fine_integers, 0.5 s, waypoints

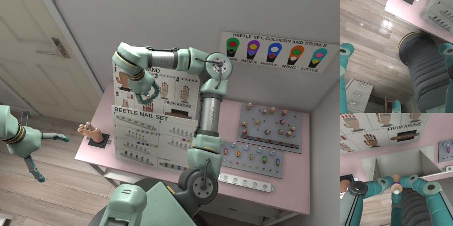R 429 -313 333, -5 -12 -99, -100 6 4, 12, tips 0 -14 146, 12 7 146, -13 8 146. L 442 99 397, 0 0 -100, 0 -100 0, 142, tips 0 82 147, 71 -41 147, -71 -41 147. Base. Camera -84 -89 1149, 43 -25 -87, -63 -77 -8
42853,-31261,33346,20812,-21938,746,1235,0,-1379,14585,1163,715,14596,-1276,804,14621,44197,9920,39702,-31395,-17,28,14210,0,8202,14656,7110,-4105,14652,-7109,-4105,14653,0,0,0

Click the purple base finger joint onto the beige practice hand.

53566,-13297,33140,18166,-24154,464,1837,0,1055,13011,-1835,-1046,12143,1724,-1196,12121,44199,10022,39681,-31410,-14,14,14210,0,8202,14656,7110,-4105,14652,-7109,-4105,14653,9,-9,4
